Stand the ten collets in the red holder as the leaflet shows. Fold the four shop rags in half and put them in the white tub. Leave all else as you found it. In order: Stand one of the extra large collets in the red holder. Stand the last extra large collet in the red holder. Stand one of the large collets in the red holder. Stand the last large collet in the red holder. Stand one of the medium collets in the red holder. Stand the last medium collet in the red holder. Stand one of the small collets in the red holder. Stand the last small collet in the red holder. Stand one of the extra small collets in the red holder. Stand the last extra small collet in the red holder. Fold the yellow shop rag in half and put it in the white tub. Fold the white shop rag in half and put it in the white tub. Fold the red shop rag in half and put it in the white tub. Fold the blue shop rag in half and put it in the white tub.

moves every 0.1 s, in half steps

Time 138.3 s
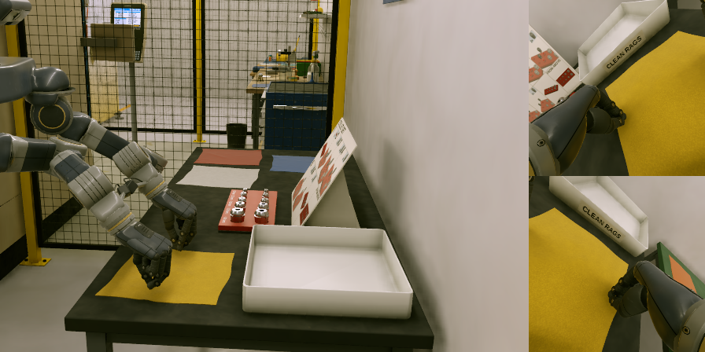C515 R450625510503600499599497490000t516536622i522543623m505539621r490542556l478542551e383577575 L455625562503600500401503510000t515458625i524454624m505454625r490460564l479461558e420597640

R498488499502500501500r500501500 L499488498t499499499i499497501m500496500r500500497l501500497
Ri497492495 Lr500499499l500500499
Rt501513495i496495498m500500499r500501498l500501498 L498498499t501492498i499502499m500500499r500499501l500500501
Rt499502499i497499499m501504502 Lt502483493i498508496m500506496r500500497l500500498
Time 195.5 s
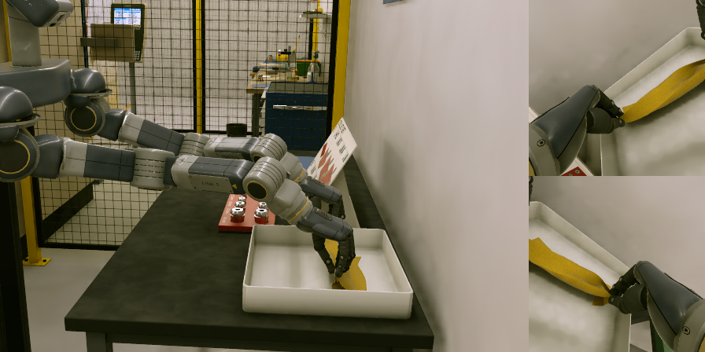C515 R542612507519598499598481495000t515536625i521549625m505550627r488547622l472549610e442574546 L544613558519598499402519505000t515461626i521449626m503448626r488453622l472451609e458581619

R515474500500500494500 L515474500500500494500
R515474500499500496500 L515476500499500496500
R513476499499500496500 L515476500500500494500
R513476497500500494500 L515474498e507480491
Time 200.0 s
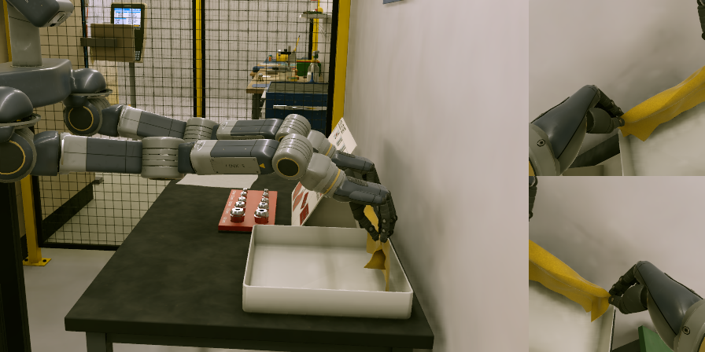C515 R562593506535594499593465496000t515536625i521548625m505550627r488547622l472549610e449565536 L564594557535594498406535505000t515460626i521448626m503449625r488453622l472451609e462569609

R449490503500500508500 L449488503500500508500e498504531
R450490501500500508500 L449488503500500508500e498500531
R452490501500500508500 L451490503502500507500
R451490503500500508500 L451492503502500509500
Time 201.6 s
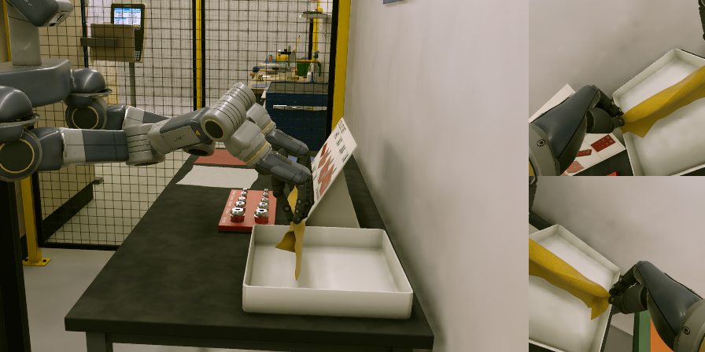C515 R521586508515599499599485495000t515536625i521549625m505550627r488547622l472549610e435563558 L523586559514599499401514505000t515459625i521448626m503449625r488453622l472451609e459572626

R450492501502500507500e488488513 L452490501500500506500
R451494503500500506500e486492515 L450492501500500508500
R452496501500500508500e486494515 L450494501500500508500
R452496501500500508500 L452496501502500509500
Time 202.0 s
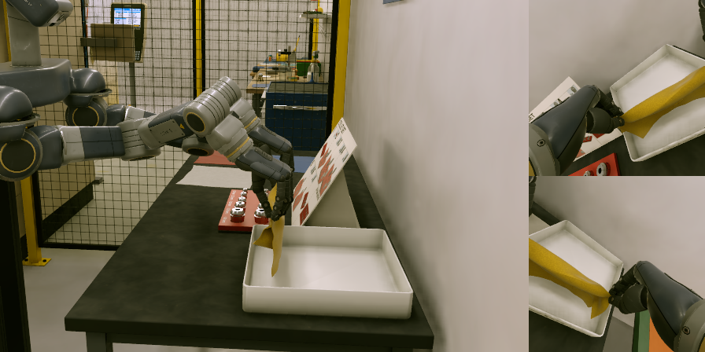C515 R509584509509600500599491495000t515536625i521549625m505550627r488547622l472549610e431561561 L511584560508600499400508505000t515459625i521448626m503449625r488453622l472451609e459573627

R450496501500500508500 L452498501502500509500e499500504
R450498501500500508500 L450496501500500506500e498500506
R450498501502500509500 L449498503500500506500e499500504
R450500501502500509500 L452500501500500508500
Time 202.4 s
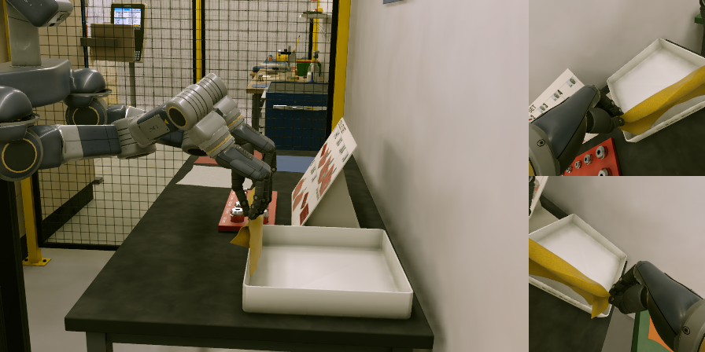C515 R498584509503600500600497495000t515536625i521549625m505550627r488547622l472549610e428561564 L501584560503600499400503505000t515459625i521448626m503449625r488453622l472451609e459573628

R452502501500500506500 L452502501500500506500
R454508502 L452506501501500504500e498498508
R456516502 L454514500e497490518
R460526501499500502500 L460524501e496486524
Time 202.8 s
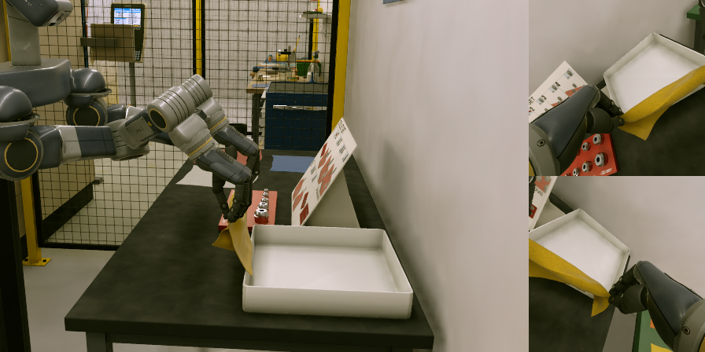C515 R488587510501600500600499495000t515536625i521549625m505550627r488547622l472549610e423562567 L491587561500600499400501505000t515459625i521448626m503449625r488453622l472451609e458573630

R469536500 L469534500e494490528
R480542499 L480542499
R496544499 L496544499
R511542497 L511542499
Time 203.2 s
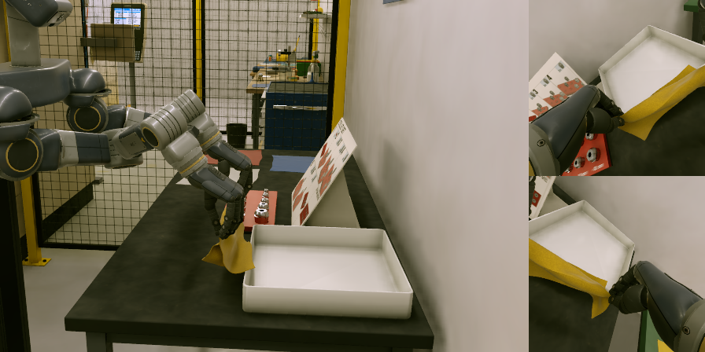C515 R486596510500600500600500495000t515536625i521549625m505550627r488547622l472549610e420568569 L488596561500600499400500505000t515459625i521448626m503449625r488453622l472451609e456574634

R526536497e508510492 L525536499
R534530497 L534530497
R540522499 L540524497500500500500
R542518497 L542518497
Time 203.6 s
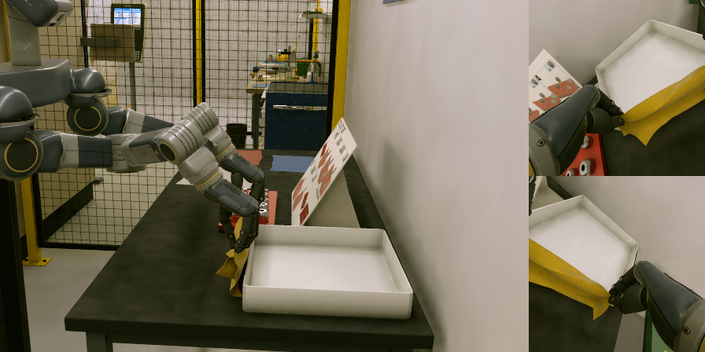C515 R494603510500600500600500495000t515536625i521549625m505550627r488547622l472549610e422571567 L496603561499600500400500505000t515459625i521448626m503449625r488453622l472451609e455577635

R542514497 L542514497e502494499
R544510498 L544510498500500500500e504496495
R545506496 L546506498e502508486
R545504496 L545504496
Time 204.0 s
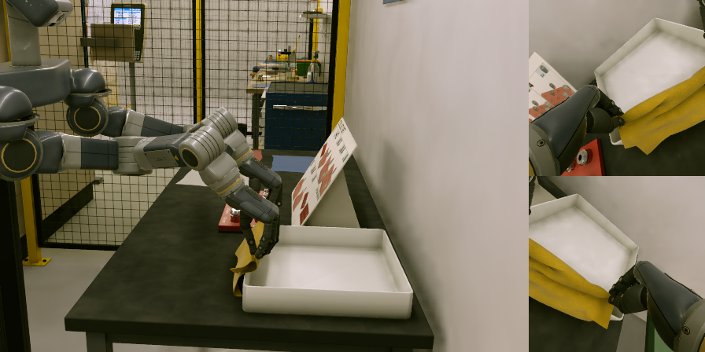C515 R504605509500600500600500495000t515536625i521549625m505550627r488547622l472549610e427571563 L507605560499600500400499505000t515459625i521448626m503449625r488453622l472451609e456578633

R547502496 L545502496
R547500496 L547500496
R545500496 L547500496
R544502498e527490476 L544500498
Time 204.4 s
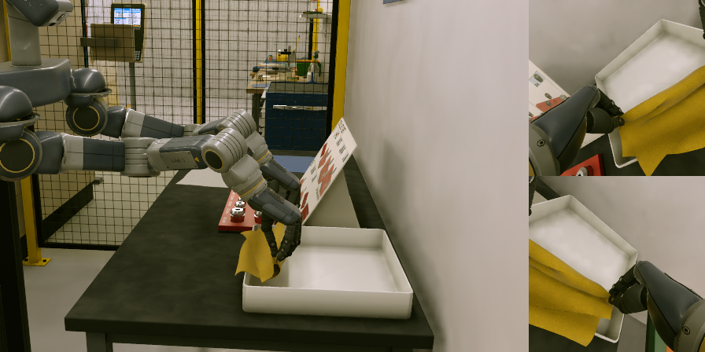C515 R515606508500600500600500495000t515536625i521549625m505550627r488547622l472549610e433571558 L517606559499600500400499505000t515459625i521448626m503449625r488453622l472451609e457577629

R546502498e527486476 L544500498
R546500498 L545500496
R540500497 L542500497
R537500496 L536500497
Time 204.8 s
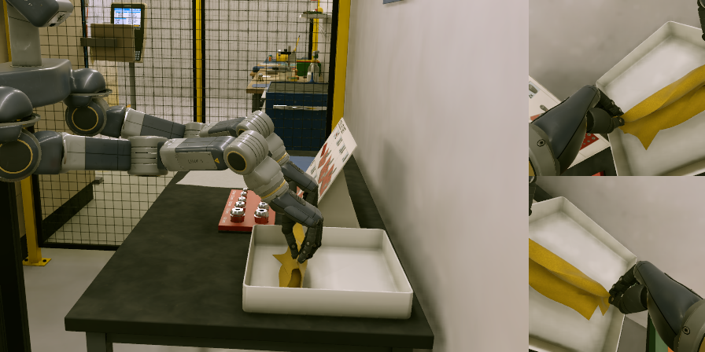C515 R524606508500600500600500495000t515536625i521549625m505550627r488547622l472549610e438569553 L526606559499600500400499505000t515459625i521448626m503449625r488453622l472451609e459575625

R528500497 L527500499
R519498499 L519500499
hold
R500498500 L500498500
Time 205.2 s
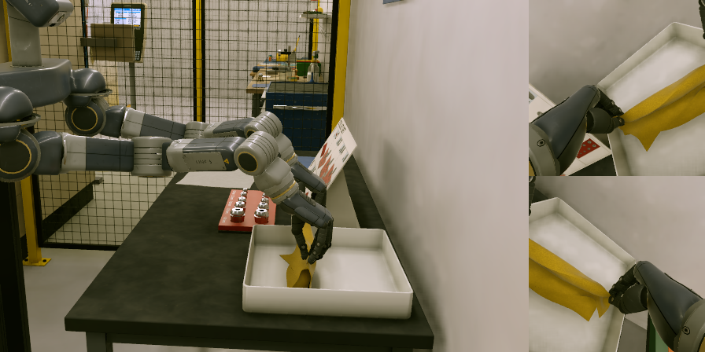C515 R529606508500600500600500495000t515536625i521549625m505550627r488547622l472549610e440568550 L531606559499600500400499505000t515459625i521448626m503449625r488453622l472451609e460574622

hold
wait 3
L499500498
hold
hold
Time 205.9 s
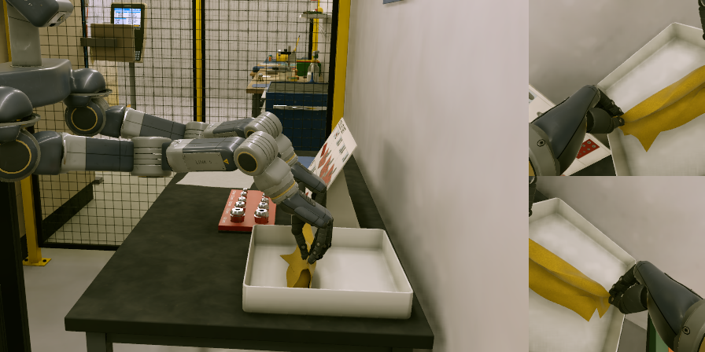C515 R529606508500600500600500495000t515536625i521549625m505550627r488547622l472549610e440568550 L532606559499600500400499505000t515459625i521448626m503449625r488453622l472451609e460574622

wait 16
R498500501 L502498501500502500500
R495504503502502501500 L506500502500504500500
R495506503502506501500 L510502501501504498500
R493508502500506500500 L515504500501506498500e503490497
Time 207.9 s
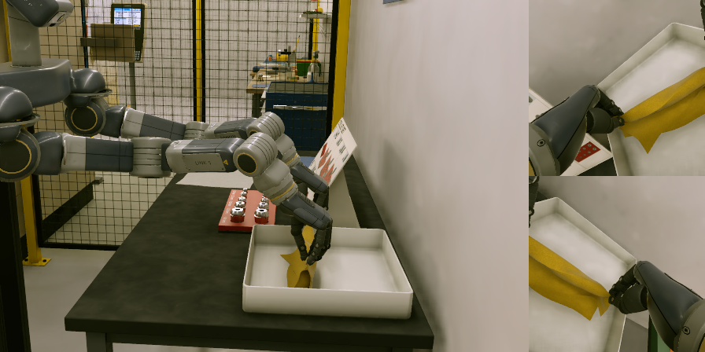C515 R529607508500600501600500493000t515536625i521549625m505550627r488547622l472549610e440569550 L533607559500600500400500507000t515459625i521448626m503449625r488453622l472451609e460574622

R493510504500506500500 L515504500500508500500e504492493
R495510505500508500500 L516504502500508500500e502496494
R495510503500508500500 L515506500498506499500e500504492
R495510503500506500500 L514506502501506498500e500504492
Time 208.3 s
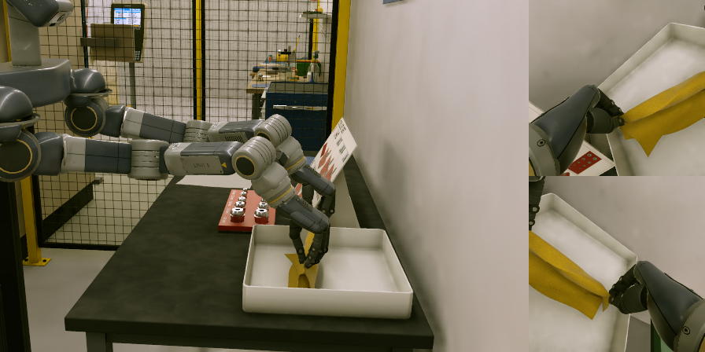C515 R528610509500600500599500487000t515536625i521549625m505550627r488547622l472549610e438571552 L537608559499600500401500513000t515459625i521448626m503449625r488453622l472451609e460573621

R497510503500506500500 L512508501501508498500e502500494
R497510503500508500500 L512510501501508498500
R497510503500508500500 L512508501500506500500
R497508503500506500500 L508508500500504500500
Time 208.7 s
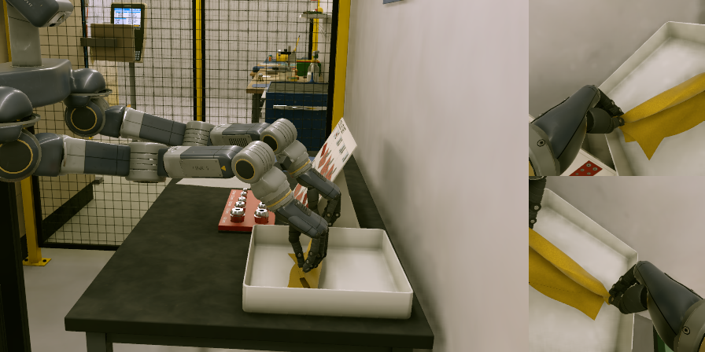C515 R528612510500600501598500482000t515536625i521549625m505550627r488547622l472549610e437573553 L540611559500600500402500518000t515459625i521448626m503449625r488453622l472451609e460573620

R498506501500504500500 L506504500499504498500
R498504501 L502504501
L500502500500502500500
hold
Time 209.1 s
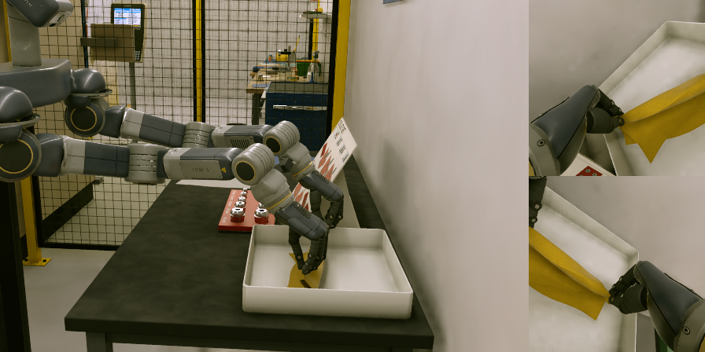C515 R528613511500600501598500480000t515536625i521549625m505550627r488547622l472549610e436573553 L542612560500600500402500520000t515459625i521448626m503449625r488453622l472451609e460573620

hold
hold
R496496501500502500500 L500500500
R495492503 L504504501
R494490507500502500500 L506506500
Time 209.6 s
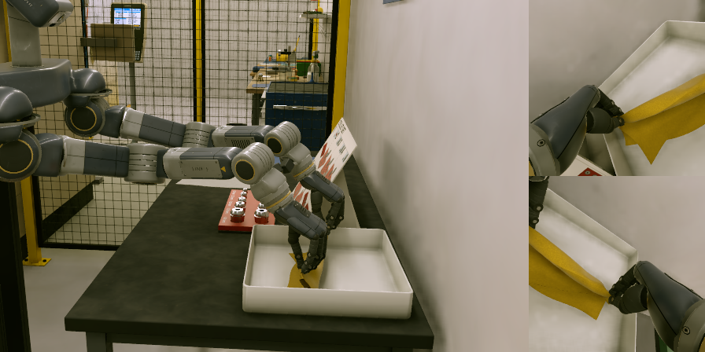C515 R527613511500600500598500480000t515536625i521549625m505550627r488547622l472549610e436573554 L542612559500600500402500520000t515459625i521448626m503449625r488453622l472451609e460573619

R491488510500504500500 L508510500
R489488511500504500500 L510510501
R489490509498504499500 L510510501
R489492511498504499500 L508512500
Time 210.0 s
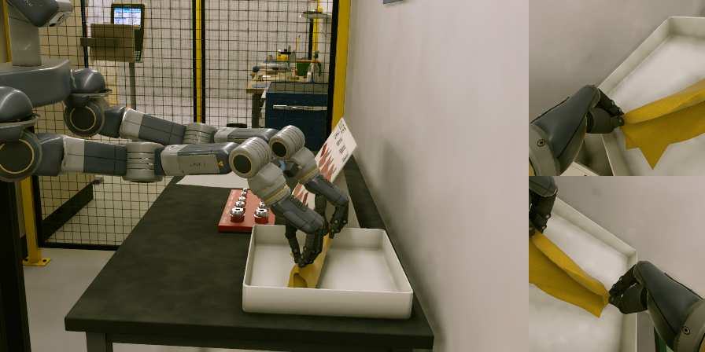C515 R526611513500600500597500477000t515536625i521549625m505550627r488547622l472549610e434573556 L545615560500600500402500520000t515459625i521448626m503449625r488453622l472451609e460574617

R487494511500504500500 L508512500
R485496510500504500500 L508512500
R485498510e491496510 L509512498
R487500509500504500500 L507512498
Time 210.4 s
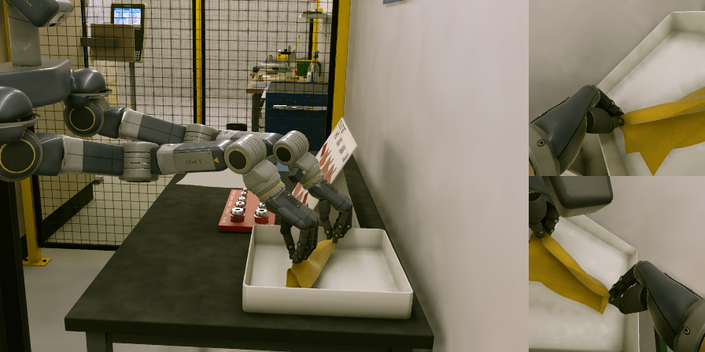C515 R523610516500600500597500474000t515536625i521549625m505550627r488547622l472549610e431573559 L548618560500600500402500520000t515459625i521448626m503449625r488453622l472451609e461574615

R489500509 L506510500
R490500508500502500500 L504506501
R493498504 L502504499
hold
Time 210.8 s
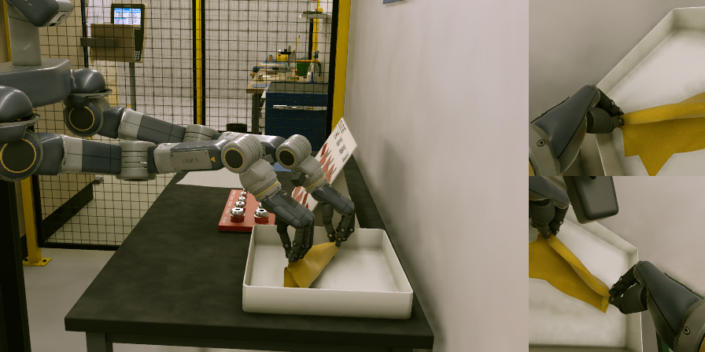C515 R521610517500600500596500473000t515536625i521549625m505550627r488547622l472549610e429574560 L549620560500600500402500520000t515459625i521448626m503449625r488453622l472451609e461574613

hold
hold
hold
R501500496
R504502493 L498500499
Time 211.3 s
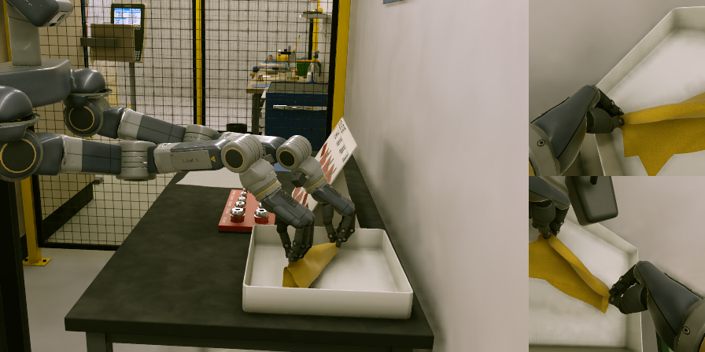C515 R522610517500600500596500473000t515536625i521549625m505550627r488547622l472549610e430574560 L549620559500600500402500520000t515459625i521448626m503449625r488453622l472451609e461574613

R509506490500498500500 L500502500
R512508487 L501502498
R513508485500498500500 L501502498500498500500
R512506487 L501502498
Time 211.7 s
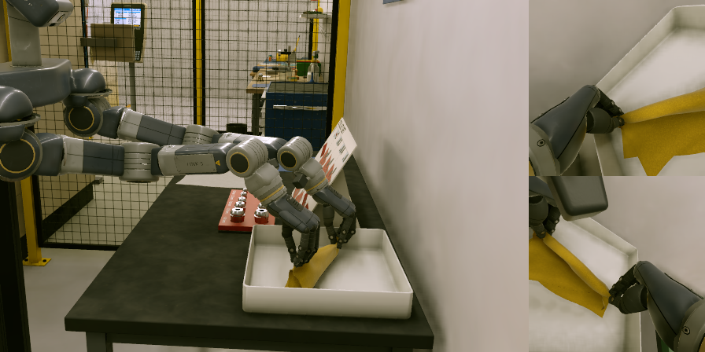C515 R524612515500600500597500474000t515536625i521549625m505550627r488547622l472549610e432574557 L550621559500600500402500520000t515459625i521448626m503449625r488453622l472451609e461574612

R514506487500496500500 L498502499
R514508487 L498502499
R514510487501498498500 L500502500
R513510489501498498500 L501502498
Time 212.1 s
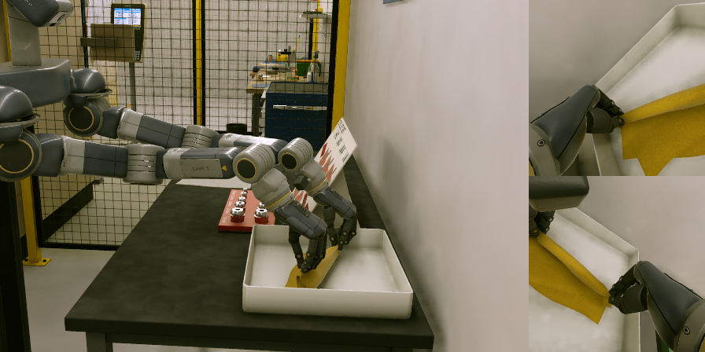C515 R528614512500600500597500476000t515536625i521549625m505550627r488547622l472549610e435574554 L550622559500600500402500519000t515459625i521448626m503449625r488453622l472451609e461574611

R513510491500498500500 L500502500500498500500
R514512494500498500500 L498504499
R514512494500498500500 L498504499
R512512495500496500500 L500504500
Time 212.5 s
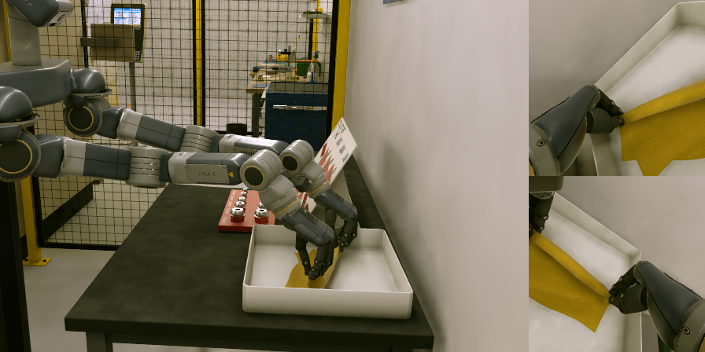C515 R531617511500600500597500477000t515536625i521549625m505550627r488547622l472549610e438575551 L551623559500600500402500519000t515459625i521448626m503449625r488453622l472451609e461574610

R512514495 L500502500
R512516495501498498500 L498502499
R511514497501498498500 L498502499500498500500
R511514497500498500500 L498504499
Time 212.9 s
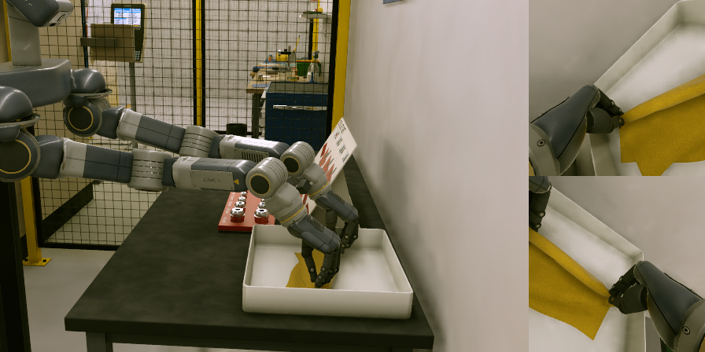C515 R535620510500600500598500480000t515536625i521549625m505550627r488547622l472549610e440576548 L551624559500600500402500518000t515459625i521448626m503449625r488453622l472451609e461574609

R511516497500496500500 L498502499
R511518497e510498486 L498504499
R509516496 L498504499
R506514500500498500500 L498504499
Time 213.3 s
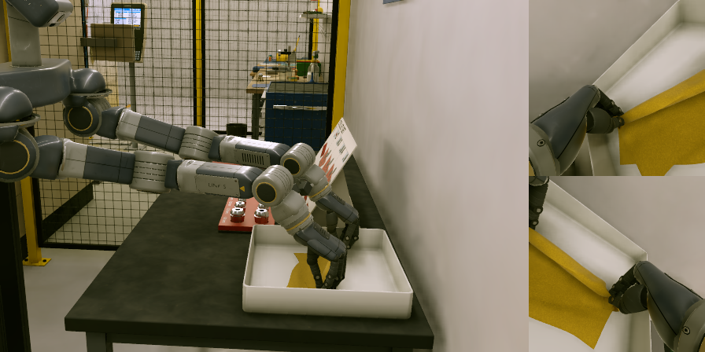C515 R538624509500600500598500482000t515536625i521549625m505550627r488547622l472549610e442576545 L552625559500600500402500518000t515459625i521448626m503449625r488453622l472451609e461574608

R505512497 L498502499500498500500
R502510499 L498502499
hold
hold
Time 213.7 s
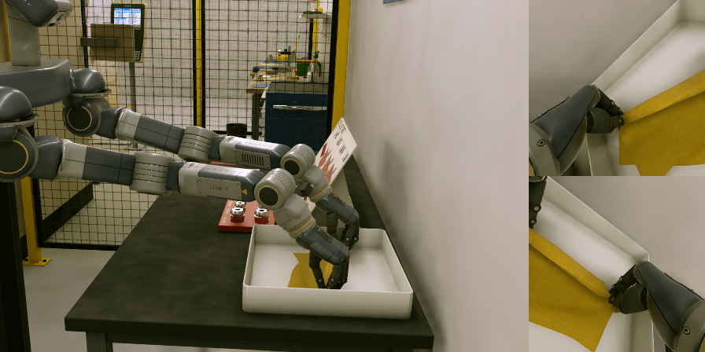C515 R539625509500600500598500482000t515537625i521549625m505551628r488547622l472549610e442576544 L552625559500600500401500517000t515459625i521448626m503449625r488453622l472451609e461574607

R500500500
hold
R498502499
hold
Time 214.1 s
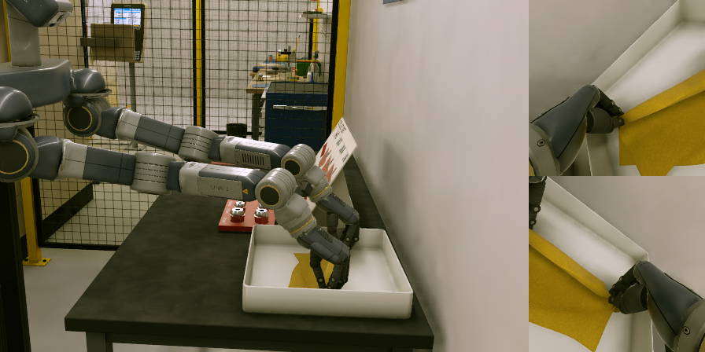C515 R539625509500600500598500482000t515537625i521549625m505551627r488547622l472549610e443576544 L552625559500600500401500517000t515459625i521448626m503449625r488453622l472451609e461574607

hold
R498498499
hold
R498500499
hold
R498498499
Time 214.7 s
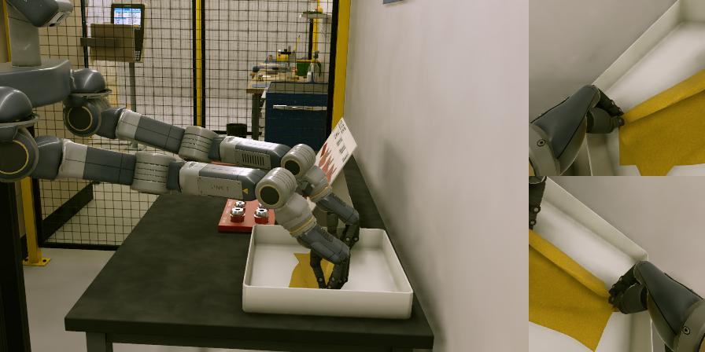C515 R539625509500600500598500482000t515537625i521549625m505551627r488547622l472549610e443576544 L552625559500600500401500517000t515459625i521448626m503449625r488453622l472451609e461574607

hold
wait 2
Rt505540479
Rt504533484i498483492m500489493r499503500l500503500
Rt501515494i499500499m499501497r499510501l498511501
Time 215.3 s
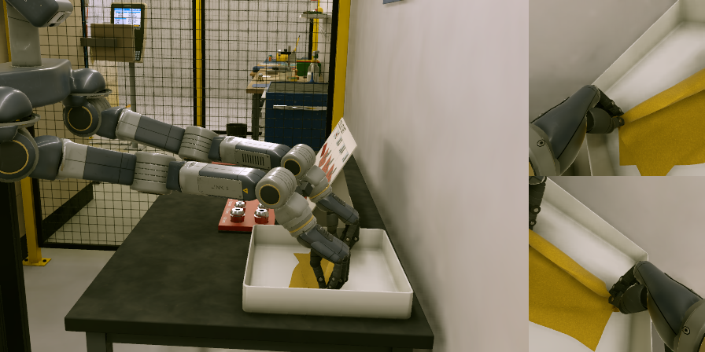C515 R539625509500600500598500482000t515537625i521549625m505551627r487549622l472550610e443576544 L552625559500600500401500517000t515459625i521448626m503449625r488453622l472451609e461574607

Rt500498499i500512501m499512500r500514500l499517501
Rt500494500i500510500m498513500r501510500l500511500
Rt500491500i500512499m499509498r500507499l501505499
Ri500506499m500503498l501502499
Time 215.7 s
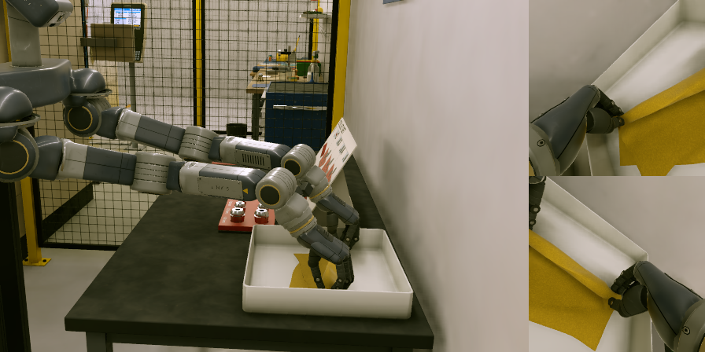C515 R539625509500600500598500482016t515532624i521562625m504563625r488561622l472563610e443576544 L552625559500600500401500517000t515459625i521448626m503449625r488453622l472451609e461574607

Rt500496500i500503500m500500499
Ri500499501r500501500
Rm500499501
Rm500499500
Rt500500501
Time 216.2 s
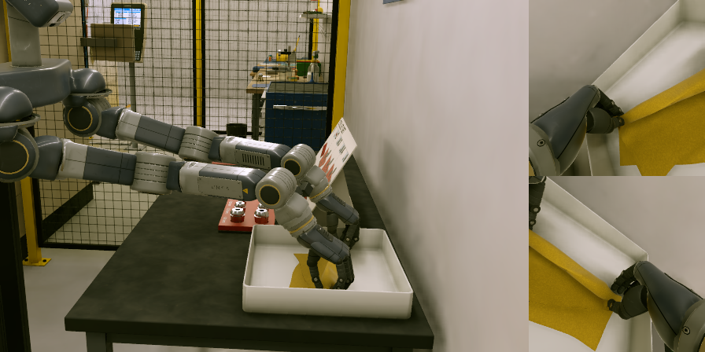C515 R539625509500600500598500482018t515529624i521562626m504563625r487563622l472565609e443576544 L552625559500600500401500517000t515459625i521448626m503449625r488453622l472451609e461574607

Rt500501501
hold
Rt500501500
R496496501501498502500t500501500
R496490499503498505500
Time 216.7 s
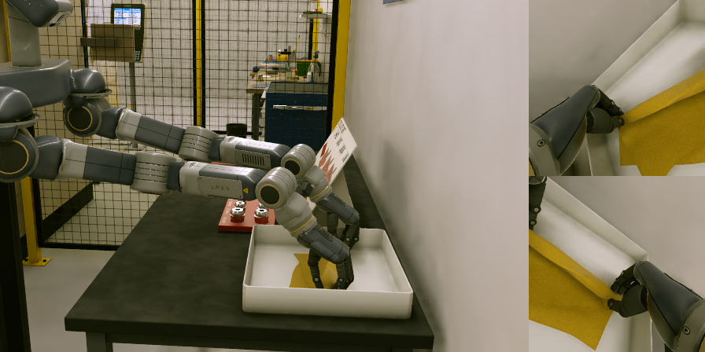C515 R539624509499600500599501483016t515531625i521562626m504562625r487563622l472565609e443576544 L552625559500600500401500517000t515459625i521448626m503449625r488453622l472451609e461574607

R497486497
R497484497501500504500
R498482499501500504500
R499486498
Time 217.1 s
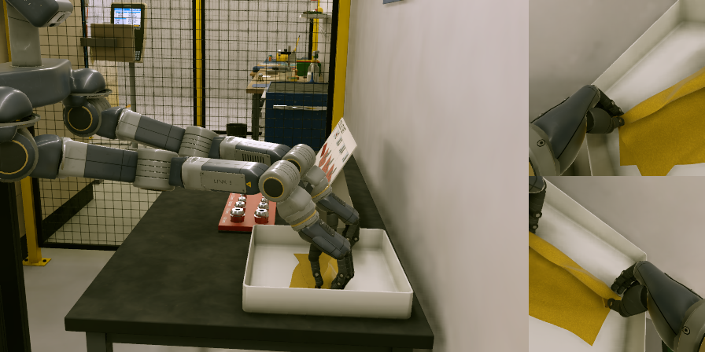C515 R538621509496600501598505483016t515531625i521562626m504562625r487563622l472565609e444573543 L552625559500600500401500517000t515459625i521448626m503449625r488453622l472451609e461574607

hold
hold
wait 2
R498500501
R499500502
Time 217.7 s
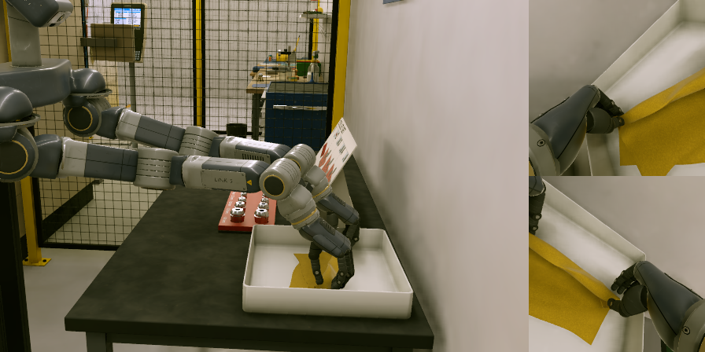C515 R539621509495600501598505483016t515531625i521562626m504562625r487563622l472565609e444573543 L552625559500600500401500517000t515459625i521448626m503449625r488453622l472451609e461574607

hold
hold
R498502499501498502500t500499499i500502499m500502500r500502500l500501500
R500504500501498504500t500497499i500503499m500503500r500503500l500503500
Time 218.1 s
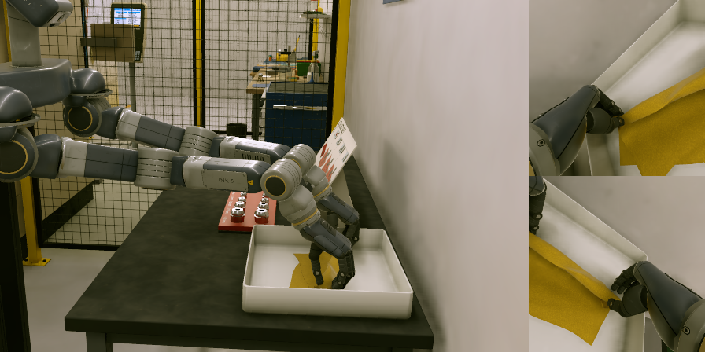C515 R539621509494600502599506484017t515531624i521563625m504563625r487564622l472565609e445573542 L552625559500600500401500517000t515459625i521448626m503449625r488453622l472451609e461574607

R500508500501500504500t500497500i500503500
R500510500501502504500
R498512499500500506500
R498512499500500506500
